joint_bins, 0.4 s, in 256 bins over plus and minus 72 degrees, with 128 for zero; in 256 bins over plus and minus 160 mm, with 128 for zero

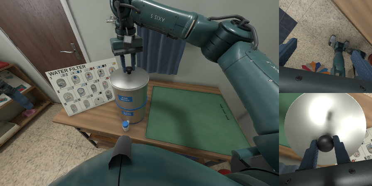R joints 103 12 -82 75 -80 103 -130, 489 -17 346, 0 1 -100, -26 97 1, 30. L joints 95 84 -75 116 -81 108 -137, 350 398 304, 1 0 -100, 18 -98 0, 110. Torso joints 432. Base. Head -8 45. Camera 110 -12 563, 70 -10 -70, -14 -99 0

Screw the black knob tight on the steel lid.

131 128 123 128 131 125 184 1 128 128 128 128 128 128 128 255 127 128 128 128 128 128
